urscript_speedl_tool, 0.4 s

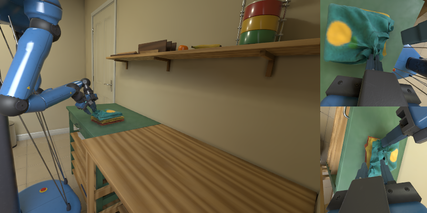R -476 287 1038, 16 73 67, 22 -69 69, 37. L -492 307 1139, 39 90 -20, -56 7 -82, 3. Base. Camera 397, 2 21 98, 100 -8 0

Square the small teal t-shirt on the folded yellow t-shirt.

speedl(in_tool([-0.032, 0.024, -0.012, 0.17, -0.08, 0.15]), a=5) # right
rq_move(167) # right
speedl(in_tool([-0.003, 0.006, 0.026, 0.07, -0.42, 0.03]), a=5) # left
rq_move(255) # left
set_base([0.000, 0.000, 0.000])
